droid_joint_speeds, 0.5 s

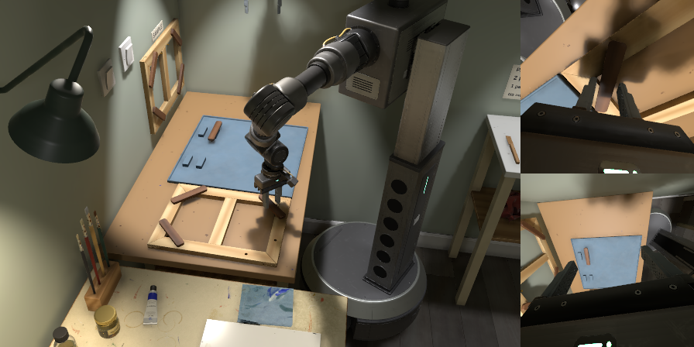R joints 132 -17 -133 59 -61 62 -140, 570 31 452, 0 0 -100, -79 -61 0, 110. L joints 50 95 -110 130 -35 -31 90, 153 496 40, 0 0 -100, 30 95 0, 36. Torso joints 815. Base. Camera -615 1512 1163, 49 -61 -62, -78 -63 1

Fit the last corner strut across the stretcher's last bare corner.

[0.00, 0.00, -0.01, -0.01, 0.00, 0.01, 0.00, 0.00, 0.27, -0.34, 0.52, 0.14, -0.94, 0.14, 0.55, 0.68, 0.000, 0.000, 0.000, 0.000]
